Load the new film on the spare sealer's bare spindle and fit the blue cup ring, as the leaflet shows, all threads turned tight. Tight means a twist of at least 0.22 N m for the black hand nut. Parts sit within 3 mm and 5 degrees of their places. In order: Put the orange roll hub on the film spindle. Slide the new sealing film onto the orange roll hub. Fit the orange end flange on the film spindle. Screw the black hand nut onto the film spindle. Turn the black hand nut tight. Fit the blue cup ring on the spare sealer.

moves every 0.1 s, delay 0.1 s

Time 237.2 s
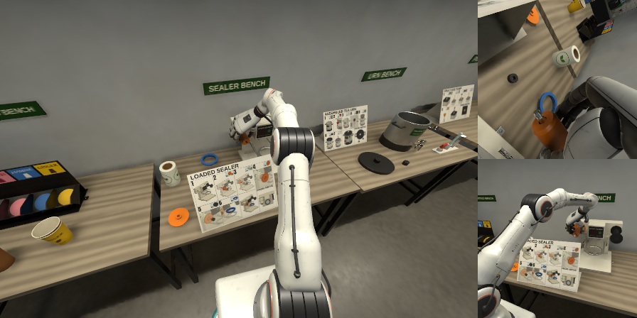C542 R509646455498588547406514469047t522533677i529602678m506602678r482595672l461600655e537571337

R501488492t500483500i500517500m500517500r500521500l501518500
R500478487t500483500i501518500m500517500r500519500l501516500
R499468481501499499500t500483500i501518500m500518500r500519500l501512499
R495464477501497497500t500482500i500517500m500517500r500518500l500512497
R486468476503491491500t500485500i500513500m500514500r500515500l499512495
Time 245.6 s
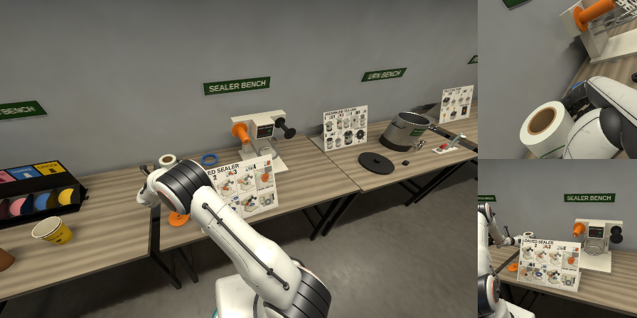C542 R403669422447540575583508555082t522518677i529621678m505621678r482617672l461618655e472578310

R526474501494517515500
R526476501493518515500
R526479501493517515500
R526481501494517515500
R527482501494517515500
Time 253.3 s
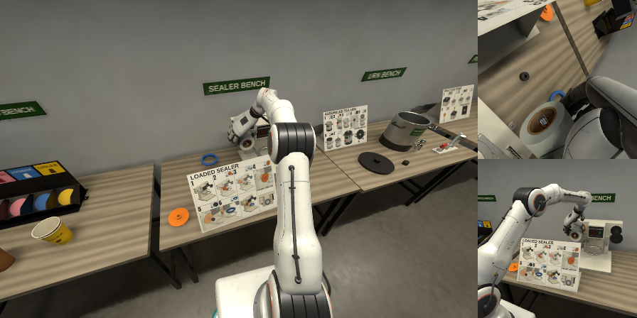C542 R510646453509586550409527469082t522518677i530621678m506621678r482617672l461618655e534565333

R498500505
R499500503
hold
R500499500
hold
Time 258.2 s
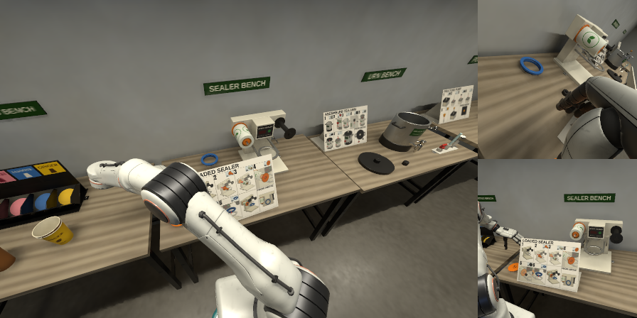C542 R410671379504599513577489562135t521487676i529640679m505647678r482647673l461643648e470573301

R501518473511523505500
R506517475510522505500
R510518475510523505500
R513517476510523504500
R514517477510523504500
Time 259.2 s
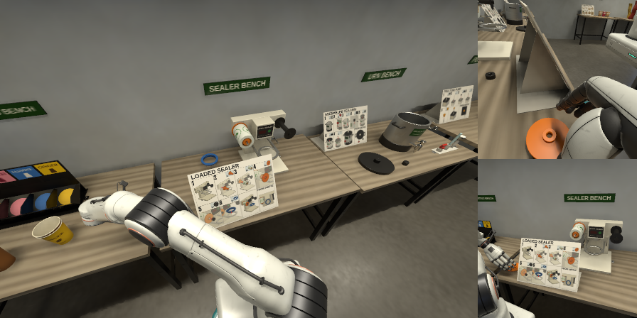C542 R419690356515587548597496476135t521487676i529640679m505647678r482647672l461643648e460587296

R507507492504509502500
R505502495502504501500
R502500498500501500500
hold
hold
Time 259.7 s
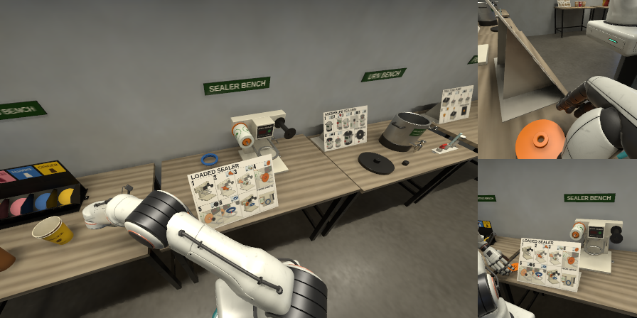C542 R422693353520583551593500462135t521487676i529640679m505647678r482647672l461643648e459589296

hold
hold
R502499499
R502499500
hold
hold
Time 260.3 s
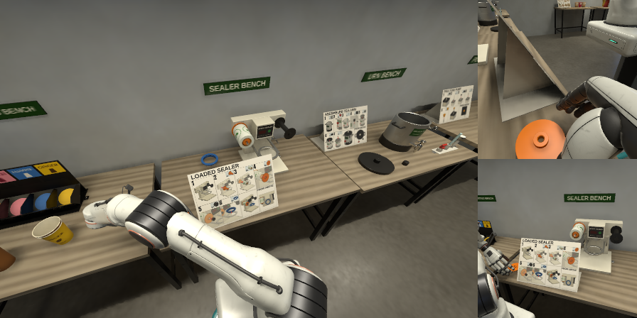C542 R422693353520584551593500462135t521487676i529640679m505647678r482647672l461643648e459589296

hold
Ri500506498m500498500
Rt500499500i498507498m500479499r500488501l499500500
Rt500498500i495508498m501436477r500448493l502472508
Rt500498499i493507497m502426449r502420462l508430494
Rm503443434r504427428l510415456
Rm502477452r503462436l505445433
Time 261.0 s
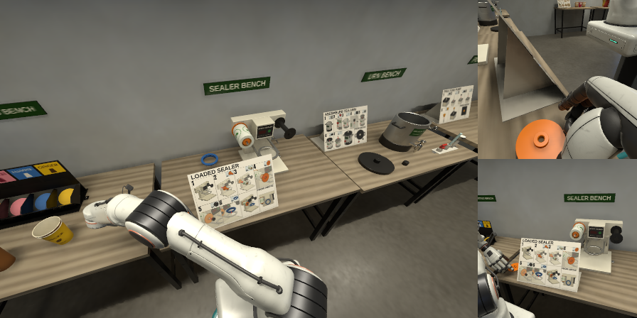C542 R422693353520584551593500462102t521486675i523643678m507574641r483577651l466591652e459589296

Rt500499500r502491465l502484448
Rm501499493l500501476
Rr501500497l501500497
Rm500500499r500501494l501500495
Rr500500497l501500497
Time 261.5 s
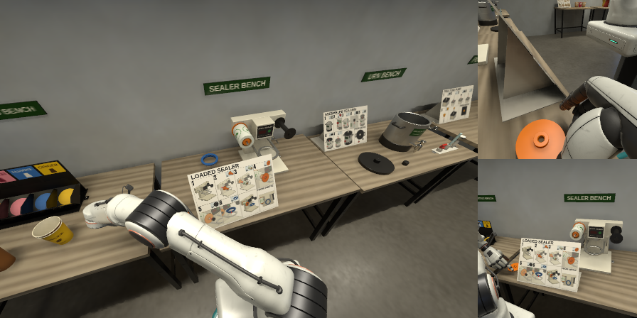C542 R422693353521584551593500462098t521484675i522644678m509562606r486556599l470555588e459589297

R502501500t500504501i499496500r500500496
R502504503l500500499
R503508506t500505501
R504511508t500505501i500504499
R504513508t500513503i500497501m500500497r500501497l500501498
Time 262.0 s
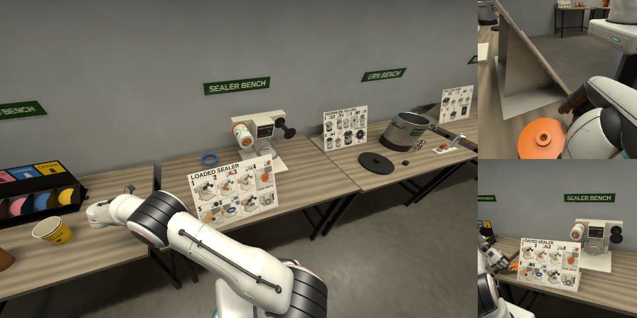C542 R423696355521584551593500462088t521489676i521635680m509562606r486557594l470555585e459590297

R504512508t500503501i500505499m500500499r500501500l501500500
R504510506t500509502i500495501m500500497r500501498l501500498
R503506504t500514502i500488502m500500495r500500496l501501496
R502503502t501521502i501480503l501500496
Rt501517501m500500496r499500496l501501496
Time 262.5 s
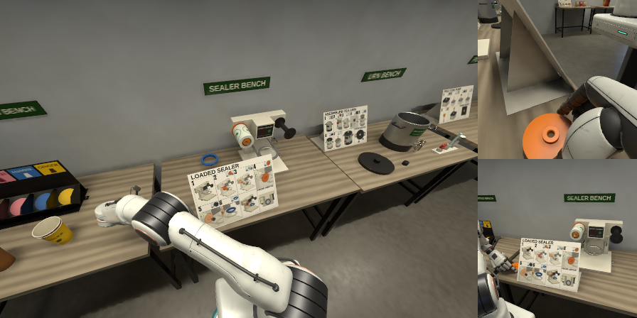C542 R424702358521584551593500462069t522504680i521626682m509562601r486557590l470556581e458595300

Rt500511501i501492501m500500496r499500496l500501497
Ri500493500m500500496r500501496l500501497
Rt499508500i500494500m500500496r500501496l500501497
Rt499520500i500482500m500500496r500501496l500501497
Rt500528499i501473500m501500496l500501497
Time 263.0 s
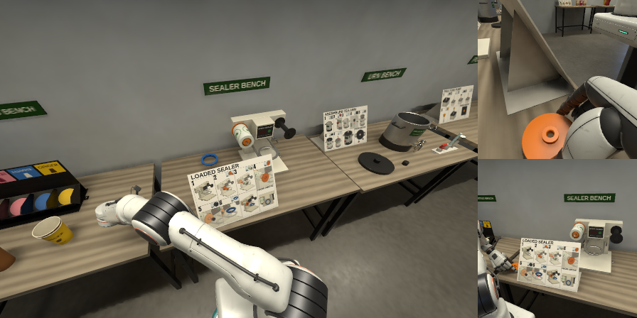C542 R424702359520584551593500462066t522506680i522626681m509562595r486558584l470558576e458595300

Rt500529499i501472500m501501496r499501497l500501497
Rt500529499i502471499r500502498l500501498
R501494499m500501498
R501483499r500502499
R500470503500501501500t501530499r499502499
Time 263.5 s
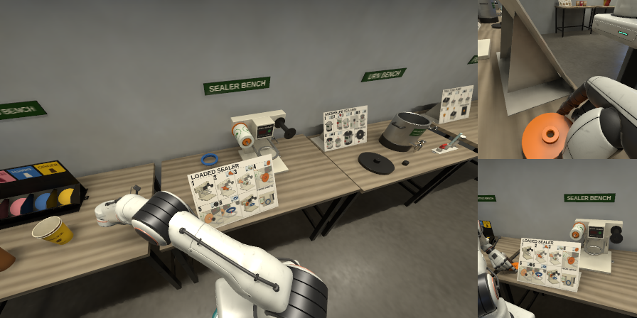C542 R424700359520584551593500463065t521507679i522624681m510563590r486560580l469559573e458594300

R499463510500502503500
R497460523499504506500
R496460536499507509500
R497460545500508512500
R499461547501509514500
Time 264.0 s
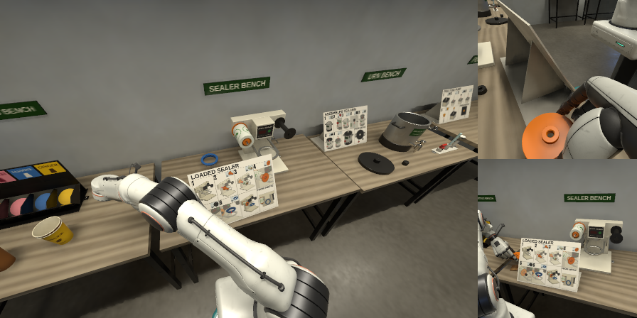C542 R422680371514586548589510456065t521507679i522624681m509564589r485561580l469559573e464585304

R503461547500509515500
R508462549500509516500
R514463548501509516500
R521463546500509516500t503530499
R529464542499510516500
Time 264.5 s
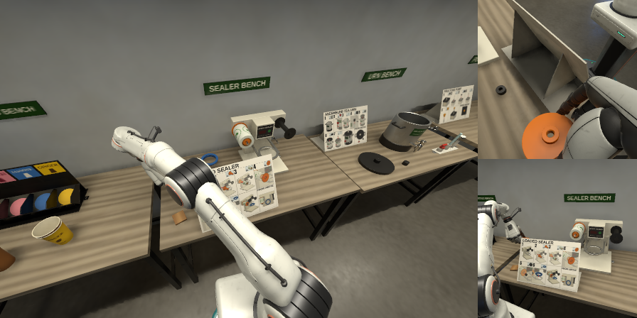C542 R424660397498589546573533440065t521507679i522624681m509564589r485561580l469559573e475582316

R536464539499512516500
R541466534499512515500
R545467530499513515500
R549469526499514515500
R552471524499514514500
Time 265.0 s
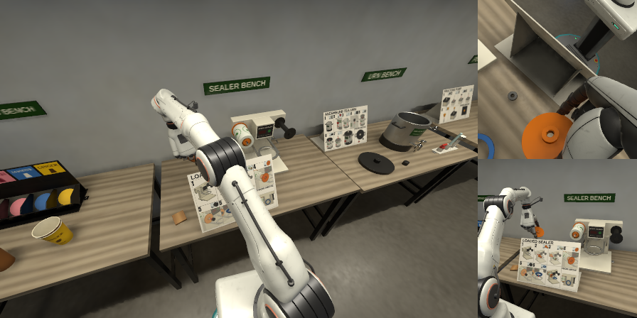C542 R444642417483587546545548425065t522507679i522624681m509564589r485561580l469559573e492572324

R553473520498513513500
R555474519498514513500
R556475517499514513500
R557477514500514513500
R558478513500514512500
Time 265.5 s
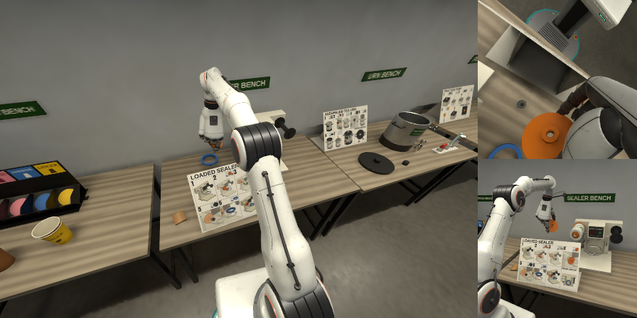C542 R472628428474583549510553416065t522507679i522624681m509564589r485561580l469559573e513562326

R558480512500514512500
R558482511501514512500
R559483510502514512500
R559485509502513512500
R560487509502514512500
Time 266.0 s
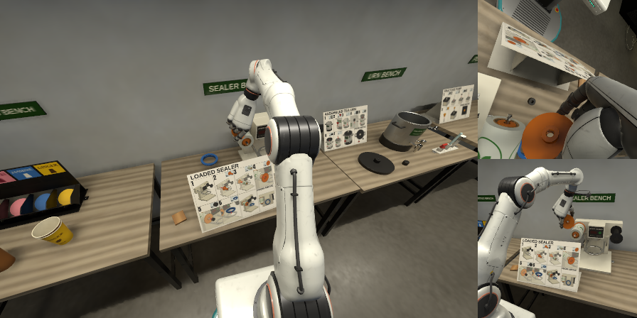C542 R504617436470576558474552418065t522507679i522624681m509564589r485561580l469559573e531555323

R560490509503514512500
R560491508504514512500
R560493507504515512500
R560494506505515512500
R560495506506515512500
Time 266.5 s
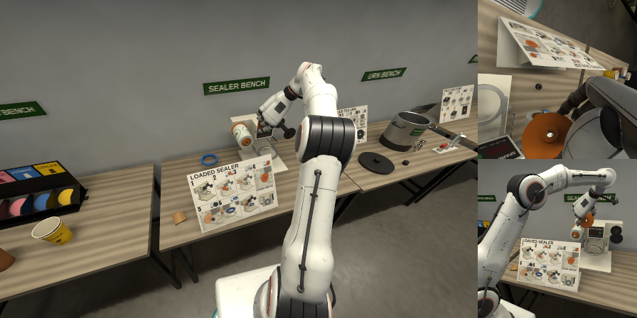C542 R536612442470565570442545432065t522507679i522624681m509564589r485561580l469559573e546554321

R560496505506515512500
R557497504506515512500
R557497503507515511500
R551497502507514510500
R543498502506512509500
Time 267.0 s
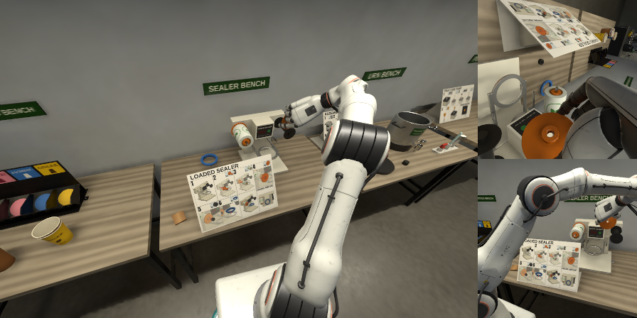C542 R569610446478551583416534457065t522507679i522624681m509564589r485561580l469559573e560555317

R535499501505510507500
R526499500504508505500
R515498499503505503500
R506498499
R500499499501501499500
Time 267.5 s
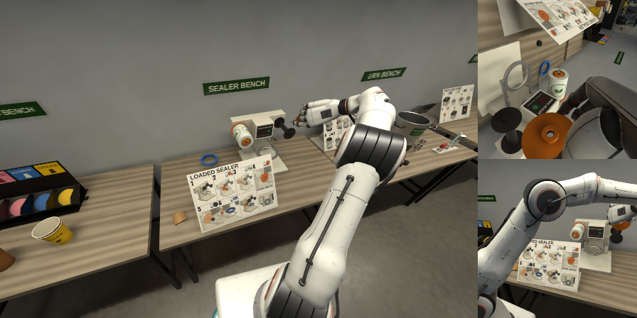C542 R585609447485544589408526471065t522507679i522624681m509564589r485561580l469559573e568557316

hold
hold
B500503500
Rt500530499 B502512500
B504524500
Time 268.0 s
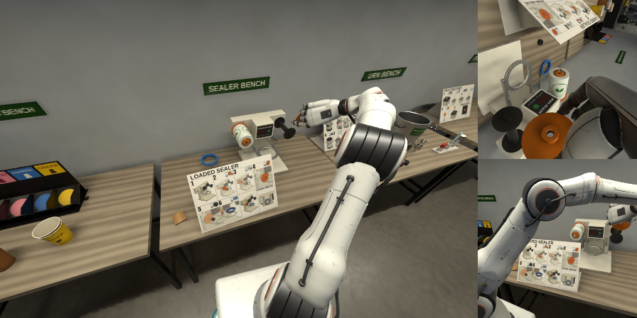C542 R585609447486543589408527472065t522507679i522624681m509564589r485561580l469559573e567557315

B505535500
B507545500
B508553500
B509559500
B510562499
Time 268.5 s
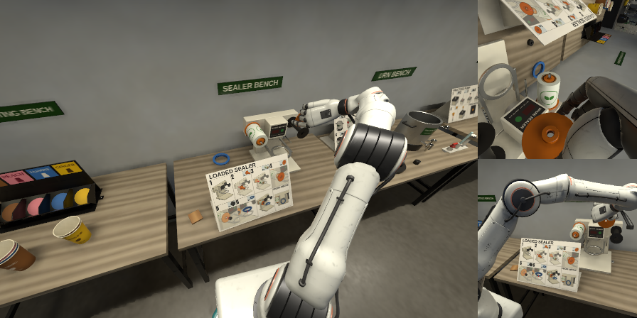C542 R585609447486543589408527472065t521507679i522624681m509564589r485561580l469559573e570556315

B510561499
B509558500
B508554500
B507546500
B505536500
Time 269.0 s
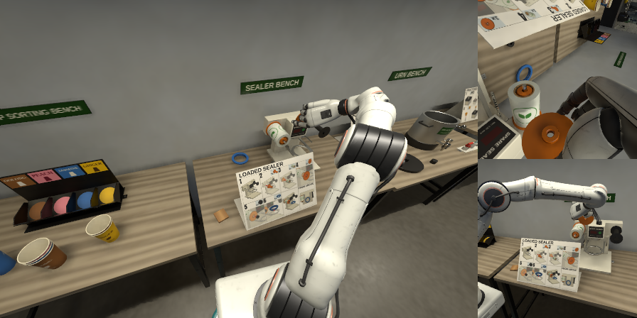C542 R585609447486543589408527472065t521508679i522624681m509564589r485561580l469559573e570556315

R501499499500500501500 B504524500
B502513500
Rt502530499
hold
R501499499
